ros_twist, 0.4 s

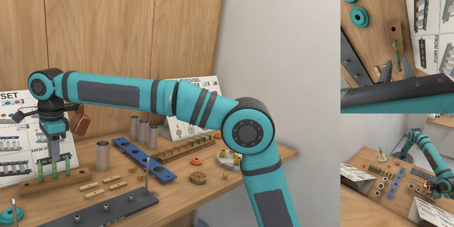R 772 353 108, 0 0 -100, 98 -21 0, 29. Camera 56 700 517, 59 -74 -32, -77 -64 8

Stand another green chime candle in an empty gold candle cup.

twist: {linear: {x: 0.001, y: 0.001, z: -0.060}, angular: {x: 0.00, y: 0.00, z: 0.00}}
gripper: {position: 0.029}
